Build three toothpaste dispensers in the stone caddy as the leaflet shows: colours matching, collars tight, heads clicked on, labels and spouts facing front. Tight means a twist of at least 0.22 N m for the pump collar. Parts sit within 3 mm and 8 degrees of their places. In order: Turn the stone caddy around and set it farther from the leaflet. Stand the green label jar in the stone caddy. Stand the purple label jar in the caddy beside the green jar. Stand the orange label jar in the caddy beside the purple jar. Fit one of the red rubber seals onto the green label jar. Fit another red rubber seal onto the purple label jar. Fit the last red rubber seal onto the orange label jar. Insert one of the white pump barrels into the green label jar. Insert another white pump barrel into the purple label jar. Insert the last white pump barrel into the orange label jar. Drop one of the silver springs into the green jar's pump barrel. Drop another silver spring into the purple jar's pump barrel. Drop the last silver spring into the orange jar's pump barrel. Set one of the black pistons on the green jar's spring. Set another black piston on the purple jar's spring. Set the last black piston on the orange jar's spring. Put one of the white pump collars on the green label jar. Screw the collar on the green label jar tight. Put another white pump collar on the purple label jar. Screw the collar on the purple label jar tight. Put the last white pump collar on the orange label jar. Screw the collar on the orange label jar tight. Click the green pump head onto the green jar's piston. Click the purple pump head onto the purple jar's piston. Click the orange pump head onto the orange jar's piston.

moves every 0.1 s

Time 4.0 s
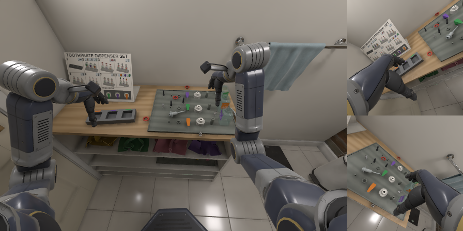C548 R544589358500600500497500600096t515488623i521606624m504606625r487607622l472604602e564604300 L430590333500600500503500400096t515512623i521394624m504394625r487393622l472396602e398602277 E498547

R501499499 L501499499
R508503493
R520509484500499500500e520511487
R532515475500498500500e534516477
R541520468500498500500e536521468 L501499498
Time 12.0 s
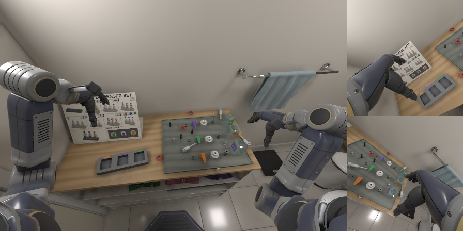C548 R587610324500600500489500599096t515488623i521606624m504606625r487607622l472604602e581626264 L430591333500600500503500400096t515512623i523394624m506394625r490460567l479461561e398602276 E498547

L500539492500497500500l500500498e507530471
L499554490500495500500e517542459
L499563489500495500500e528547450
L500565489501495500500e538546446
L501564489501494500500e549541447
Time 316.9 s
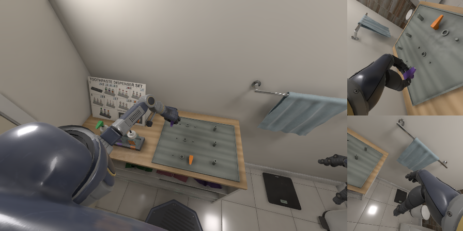C550 R622610272500600500536500593096t515488623i521606624m504606625r487607622l472604602e589625222 L495661369508595532402501521017t515469624i524438625m507438625r490457556l478458551e426616299 E526550

L442481487e474498477
L443482487499501501500e477497478
L443483487498501501500e479495480
L443483486e480494480
L442484486e480493481
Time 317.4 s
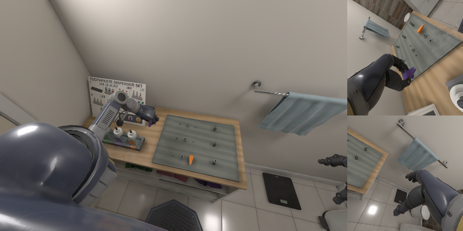C550 R623610273500600500536500593096t515488623i521606624m504606625r487607622l472604602e589625222 L464652362507595530402501522017t515469624i524438625m507438625r490457556l478458550e413615286 E526550

L442484487499501501500
L442484487
L442485487
L442487486499500500500
L443488487e483484490
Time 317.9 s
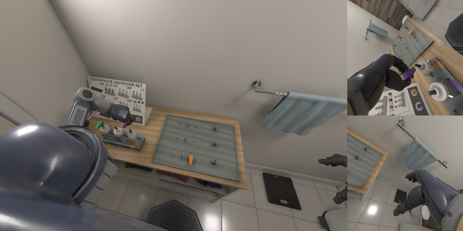C550 R623610273500600500536500593096t515488623i521606624m504606625r487607622l472604602e589625223 L432644355507595529403500522017t515469624i524438625m507438625r490457556l478458550e404610277 E526550

L450491488499501501500
L461496490
L475500493499500500500
L490500497
hold
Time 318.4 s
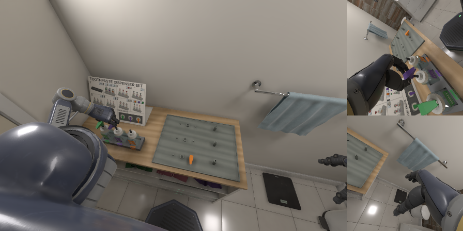C550 R623610273500600500536500593096t515488623i521606624m504606625r487607622l472604602e589625223 L417643352507596528403500523017t515469624i524438625m507438625r490457556l478458550e400605274 E526550

hold
hold
hold
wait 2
L501499498
hold
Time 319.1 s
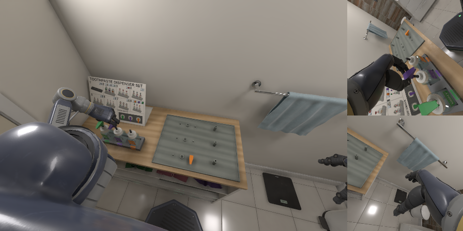C550 R623610273500600500536500593096t515488623i521606624m504606625r487607622l472604602e589625223 L417643352507596528403500523017t515469624i524438625m507438625r490457556l478458550e400605274 E526550

hold
hold
L500503500499500502500
L500506501499500503500
L500506500499500502500
L501506499
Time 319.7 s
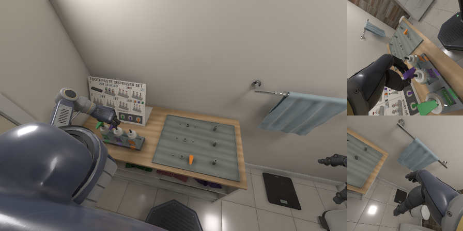C550 R623610273500600500536500593096t515488623i521606624m504606625r487607622l472604602e589625223 L417645352504596527403498523017t515469624i524438625m507438625r490457556l478458550e400605275 E526550

L501507499
L500507498
L500507498
L499508499
L499508500
